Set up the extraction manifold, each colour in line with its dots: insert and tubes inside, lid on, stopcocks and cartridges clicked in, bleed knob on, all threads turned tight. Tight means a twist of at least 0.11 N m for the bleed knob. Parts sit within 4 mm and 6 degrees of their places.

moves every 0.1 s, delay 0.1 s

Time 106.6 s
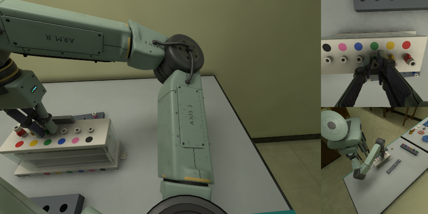C545 R428574304500600500400500495012e509543330 E526546

R500500502500500500508
R500499501
hold
hold
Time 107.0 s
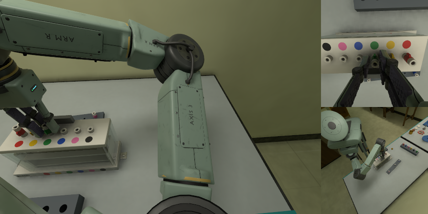C545 R428573304500600500400500495020e509543329 E526546

hold
R501493500
R501485499500499500500
R500481500500501500500
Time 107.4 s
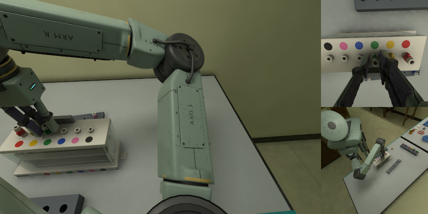C545 R429570304500600500400500494020e509542329 E526546

R498482503500505500500
R494485507500511500500
R490489511500518500506
R485494515500525500500
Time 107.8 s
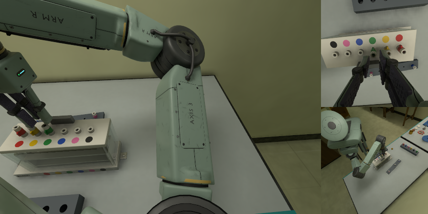C545 R427564306500600500400500505021e508538327 E526546

R481499518500530500500
R477503520500535500500
R475507520500538500500
R474511520500541501500e483497497
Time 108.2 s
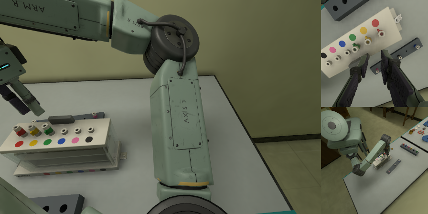C545 R419564313501600499413501549026e504533324 E526546

R473515520501544501500e479506501
R472520520501546500500e478508501
R472522519501546500500e478506500
R472523519501547501500e477513503
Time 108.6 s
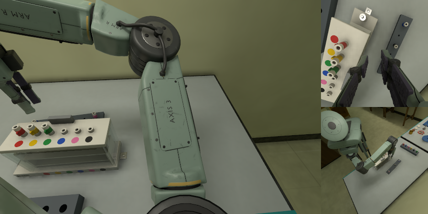C545 R407571321501600499458501591026e495533324 E526546

R472525519501549501500e476514502
R473527518500548501500
R473527516500547501500
R474528514501546500500
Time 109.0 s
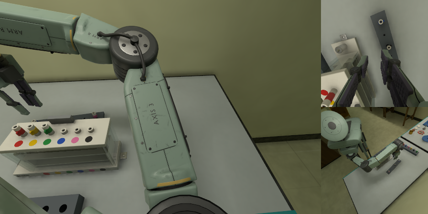C545 R396581329500600499525500597026e485538324 E526546

R475529512501545500500
R477527510501543501500
R479526509500541501500
R480524508500537501500
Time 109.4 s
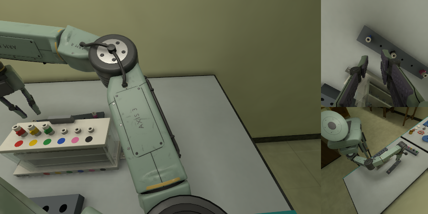C545 R386592334500600500578500563026e476541322 E526546

R482522506500532500500
R486518504501526500500
R490514503501520500500
R495508502501511501500
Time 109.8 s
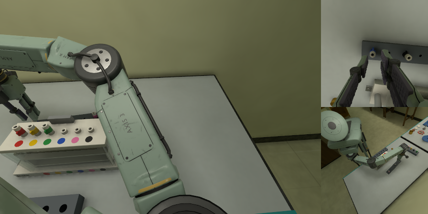C545 R379600336501600500597499525026e468545320 E526546

R498503501
hold
R500499500500500500500
hold
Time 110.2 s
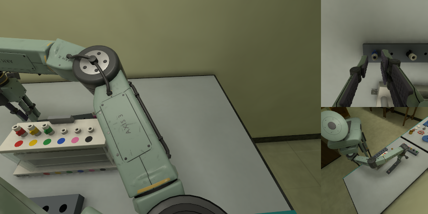C545 R378602336500600501598500519026e467546320 E526546

R500501500
R500507499
R500514498
R500517499
R500516500499500500481
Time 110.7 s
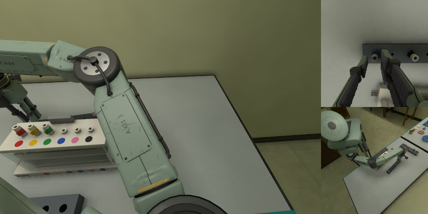C545 R378604336500600500598500519026e467547320 E526546

R500512500
R500506500
R500502500
hold
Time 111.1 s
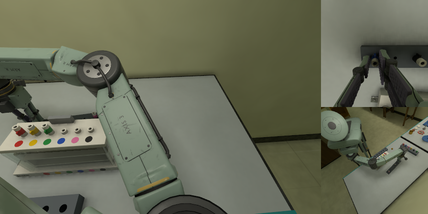C545 R378609336500600500598500519015e467549321 E526546

hold
hold
hold
R500494501
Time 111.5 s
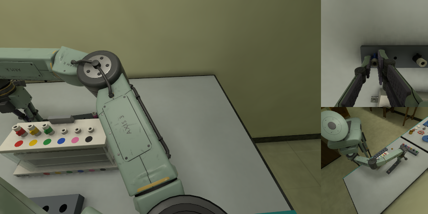C545 R378609336500600500598500519013e467549321 E526546

R500488501
R503482500500496500500
R507478498501491500500
R512475497500485500500
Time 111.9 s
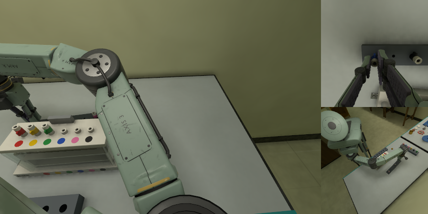C545 R379605336500600500598500520013e468547321 E526546

R517473495500479500500
R522471493500474500500
R526469491500469500500
R528469490499465499500
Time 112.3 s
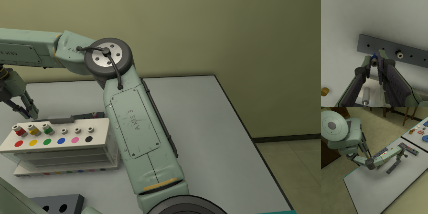C545 R385594334499600501588500547013e475541322 E526546

R531469489499462499500
R532469488500460499500
R533470487500458499500
R535471486500456499500
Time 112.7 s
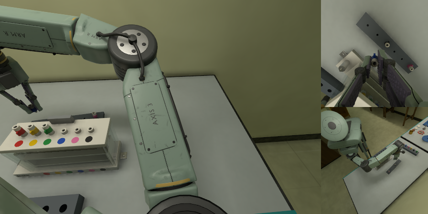C545 R399579329499600501546500589013e490535324 E526546

R535473486499456499500
R535474485499455499500
R534477484499455499500
R534480483499454499500
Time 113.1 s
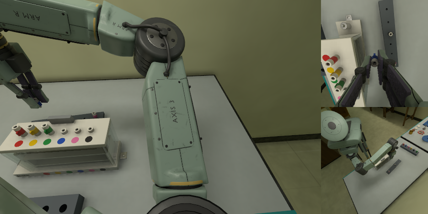C545 R412569324499600501492499600013e499534325 E526546

R533483482499454499500
R530488482500456499500
R528492482500457499500e518507504
R526496481499459499500e518503501
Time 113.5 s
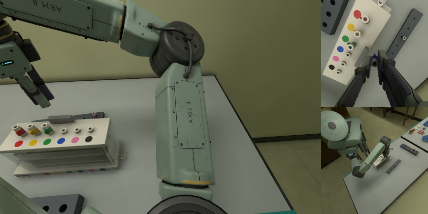C545 R426562317499600501434499575013e508537326 E526546

R523500481499461499500e516506502
R518505482499465499500e515503500
R513509483499468499500e511505501
R508512486499473500500e507505501
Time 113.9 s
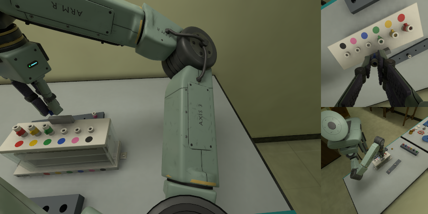C545 R436563309500600500403500523013e517539327 E526546

R504514489500477500500e507502500
R500513494500484500500e504500500
R498511497500490500500e500504502
R497507499499495500500e498504502
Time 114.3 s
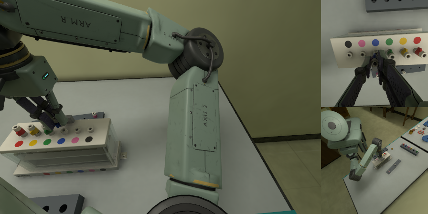C545 R437567305500600501400500496013e518539327 E526546

Re499502501
hold
hold
R500503501501502500500
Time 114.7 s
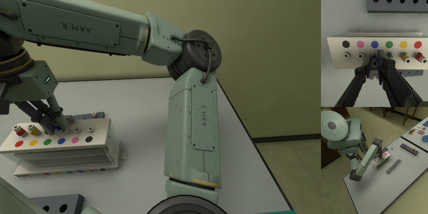C545 R437569304500600500400500491013e518541328 E526546

R500505501501504500500
R500507500500503500500
R500510500
R500514500
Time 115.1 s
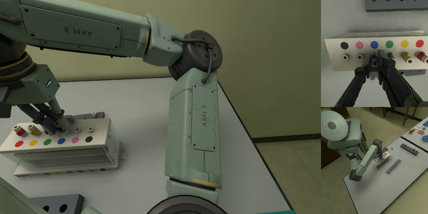C545 R437571305500600500400500495013e518541328 E526546

R500516500
R500516500
hold
hold
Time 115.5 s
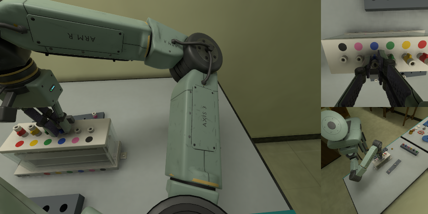C545 R437574305499600501400499495013e519542329 E526546

hold
R500507501
R500501501500500499510
R500500501500500500508
R500499501500500500500
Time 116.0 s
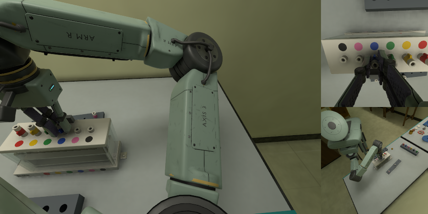C545 R437573305500600500400500495015e519542328 E526546

hold
hold
hold
R499493499500499500500
R499485499
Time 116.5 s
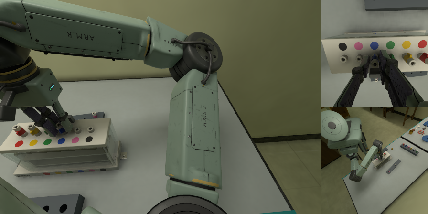C545 R437573305500600500400500495020e519542328 E526546

R499481501500501500500
R501482503500505500500
R503486507500511500500
R504490511500517500506
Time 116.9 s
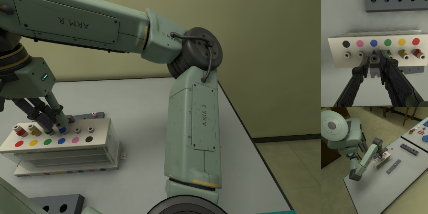C545 R437567305500600500400500497020e518539327 E526546

R506496515500523500500
R507499518500528500500
R509502521500533500500
R509504522500536500500
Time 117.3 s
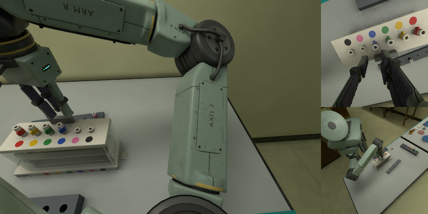C545 R439564311500600500404500528026e522534324 E526546

R508506524500540500500
R506509524500543500500e510501498
R504512524501545500500e506504501
R502516524501546500500e503510505
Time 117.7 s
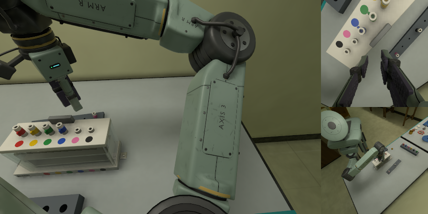C545 R442566321500600500433500575026e528532321 E526546

R499519523500547500500e502506503
R496522522500548500500e499509505
R494525522501550500500e497509506
R492528520501549500500e496510506
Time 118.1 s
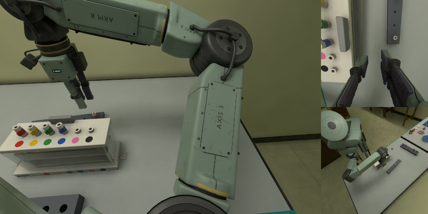C545 R442574330501600500495500600026e529535323 E526546

R491530519500547500500e494515509
R490530518500545501500e493513508
R490530518501544501500e493507505
R490530517501543500500e491515508
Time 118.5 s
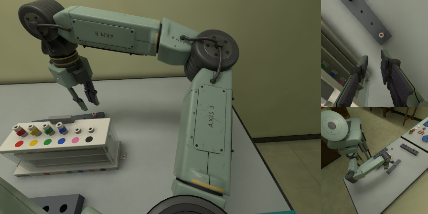C545 R438586338500600499558501581026e526540326 E526546

R490527514500538500500e491517509
R491525513500533500500e492511506
R492520510501527500500e494504503
R494515507501520500500
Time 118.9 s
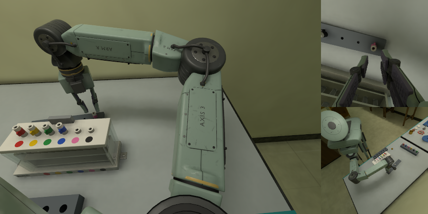C545 R433599345501600499594500533026e521546329 E526546

R497509504501511501500
R499504502500504501500
R500500500
R500499500500500500500
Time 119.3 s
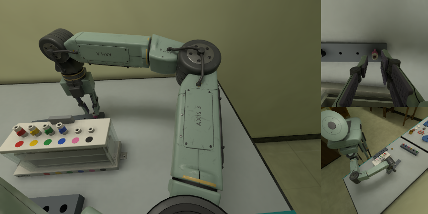C545 R432602347500600500598500519026e521546329 E526546

R500501500
R500506500
R500512500
R500516500
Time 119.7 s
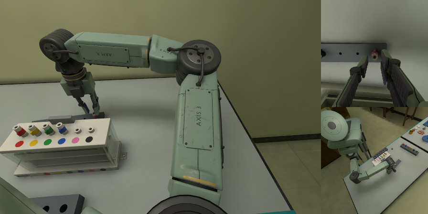C545 R432603347500600500598500519026e521547330 E526546

R500516501500500500481
R500512501
R500506500
hold
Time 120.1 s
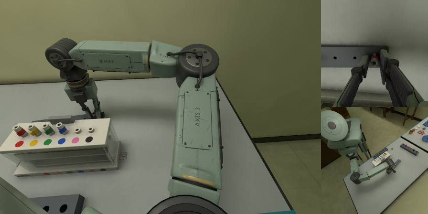C545 R432609347500600500598500519019e521549330 E526546

hold
hold
R500495499
R500489499500499500500
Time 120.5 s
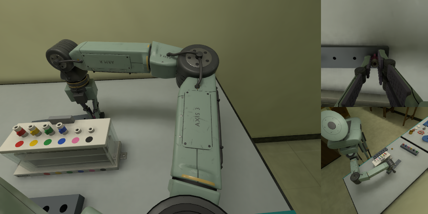C545 R432609347500600500598500519013e521549331 E526546

R501482498500496500500
R502480496500491500500
R503477494500484500500
R504475491500478500500
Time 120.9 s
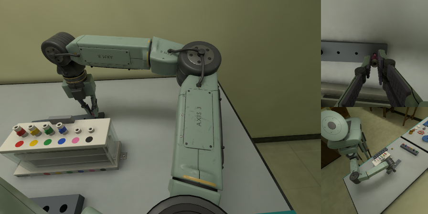C545 R433603346500600500597500525013e522547330 E526546

R506475489500473499500
R507474487500468499500
R507474486500465500500
R507472484500462500500
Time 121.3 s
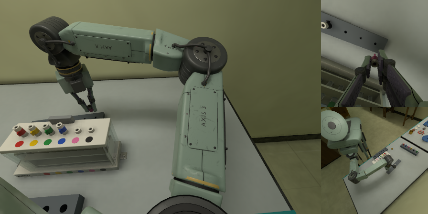C545 R435593342500600500581500559013e523544328 E526546

R508473483500460500500
R509473481500457499500e502502500
R509474481499456499500e501506502
R509475480499455499500e501501500
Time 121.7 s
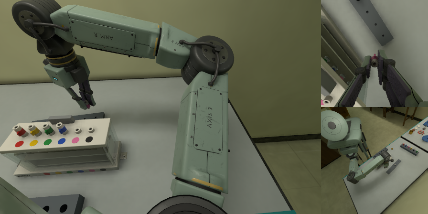C545 R438581335500600501536499593013e526544328 E526546

R509476479500454500500e504490495
R508477479500455500500e503492496
R508479479500456499500e501494497
R507482478499455499500e501492496
